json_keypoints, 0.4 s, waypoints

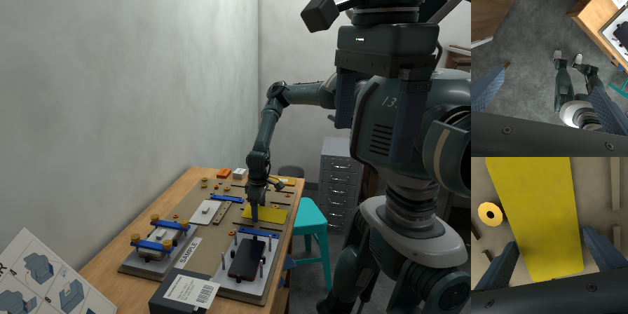R 307 -322 24, -4 -7 -100, 50 86 -8, 83. L 330 302 525, 0 0 -100, 0 -100 0, 110. Base. Camera 549 628 649, -16 -91 -39, -98 18 -3
{"right": {"points": [311.7, -313.9, 143.7, 280.6, -366.5, 28.3, 332.6, -277.9, 19.9]}, "left": {"points": [330.1, 301.8, 645.5, 330.3, 236.7, 525.5, 330.2, 366.7, 525.4]}, "base": [0.0, 0.0, 0.000]}

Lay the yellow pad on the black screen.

{"right": {"points": [312.4, -313.5, 142.5, 285.0, -359.1, 26.7, 328.4, -285.2, 19.3]}, "left": {"points": [331.1, 301.4, 645.1, 331.2, 236.3, 525.1, 331.1, 366.3, 525.1]}, "base": [0.0, 0.1, 0.000]}
